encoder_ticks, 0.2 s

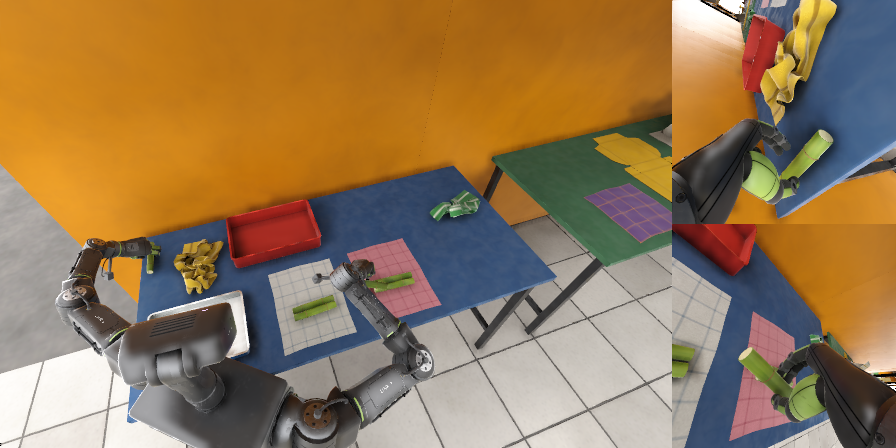R joints 66 37 -54 113 36 -104 35, 520 -195 953, 7 -34 -94, 99 17 1, 21, tips 15 29 124, 25 65 125, 6 65 125, -10 43 56, -22 42 50. L joints 71 81 -91 41 149 -59 -121, 430 705 838, 36 30 -88, -63 78 1, 40, tips 15 -19 124, 24 -74 126, 6 -74 125, -10 -40 66, -21 -39 59. Torso joints 355. Base. Camera -58 -313 1909, 63 23 -74, 33 -94 -2
2795,2473,1438,3334,2461,867,2447,21,15,29,124,25,65,125,6,65,125,-10,43,56,-22,42,50,2860,2971,1014,2514,3738,1376,670,40,15,-19,124,24,-74,126,6,-74,125,-10,-40,66,-21,-39,59,355,0,0,2048

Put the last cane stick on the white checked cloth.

2795,2472,1438,3334,2461,867,2447,7,18,53,116,23,53,121,5,53,120,-10,42,56,-21,41,51,2849,2952,1017,2478,3752,1361,651,40,15,-19,124,24,-74,126,6,-74,125,-10,-40,66,-21,-39,59,355,0,0,2048
